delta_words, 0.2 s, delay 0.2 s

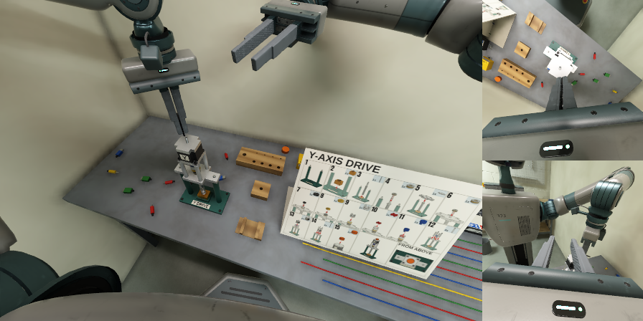R 12 137 371, -67 26 -70, -73 0 69, 40. L -151 297 357, 0 100 0, -91 0 -42, 3. Base. Head 9 50. Camera 1397, 0 77 64, 100 0 0

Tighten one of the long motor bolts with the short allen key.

R right 0 L left 1 down 1 cw 61 close 3 E500499
